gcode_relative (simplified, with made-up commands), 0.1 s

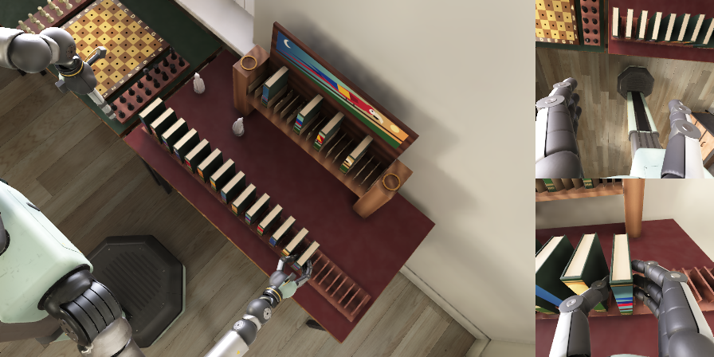R 548 -526 123, 91 0 -41, 0 -100 1, 22, tips 0 -23 145, 23 17 147, 0 17 147, -23 17 146. L 434 189 508, 0 0 -100, 0 -100 0, 126, tips 0 76 145, 23 -74 147, 0 -74 147, -23 -74 147. Base. Camera 302 -487 1552, 26 16 -95, 67 -74 6

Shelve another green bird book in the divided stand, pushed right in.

T1 G91 G1 X0.0 Y0.0 Z0.0 A0.0 B0.0 C0.0 S4.7
T1 M100 (thumb) 0.0 5.0 -2.8
T1 M100 (index) 0.0 -3.0 -0.8
T1 M100 (middle) 0.0 -3.5 -1.2
T1 M100 (ring) 0.0 -3.3 -1.3
